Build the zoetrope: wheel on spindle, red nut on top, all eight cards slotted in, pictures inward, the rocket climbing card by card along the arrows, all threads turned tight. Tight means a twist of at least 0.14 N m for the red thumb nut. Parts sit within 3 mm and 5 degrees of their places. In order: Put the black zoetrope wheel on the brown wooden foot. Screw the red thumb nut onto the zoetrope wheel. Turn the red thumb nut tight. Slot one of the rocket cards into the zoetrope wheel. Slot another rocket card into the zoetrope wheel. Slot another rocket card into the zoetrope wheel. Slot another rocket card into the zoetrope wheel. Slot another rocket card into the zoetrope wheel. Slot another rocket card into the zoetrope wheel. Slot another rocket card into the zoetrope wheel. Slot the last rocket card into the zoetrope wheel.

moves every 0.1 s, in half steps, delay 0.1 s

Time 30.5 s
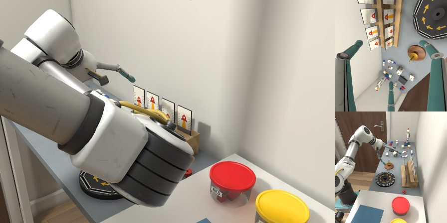C527 R454596462515575564415543469175t500404700i583548700m417548700e494560343

R520572433453444471500e554404501
R529564431457450474500e546410498
R536556430461458478500e539418495
R536548435465464481500e532428494
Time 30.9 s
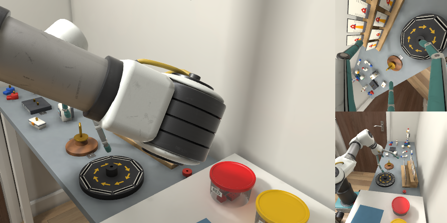C527 R457611449511588546441544432175t500404700i583548700m417548700e504543344

R536540441469470486500e527436492
R533530449474476488500e521446492
R529522458479482492500e517456490
R521514466484486494500e512466492
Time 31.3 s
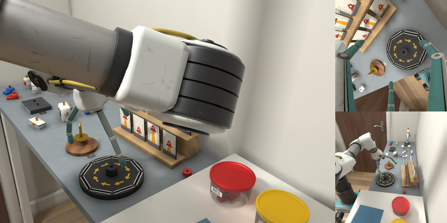C527 R462617440512593535455536418175t500404700i583548700m417548700e507536343

R514508478
R505504487
hold
hold
